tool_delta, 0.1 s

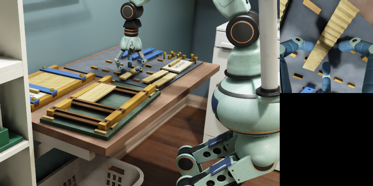R -21 513 1530, 0 100 0, -90 0 44, 51, tips 0 -34 134, 28 17 134, -29 17 134. Base. Camera 550, 2 38 93, 100 -4 0

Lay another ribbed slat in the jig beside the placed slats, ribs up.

R487504500500500500501t500500501i500500500m500500500 B501513500
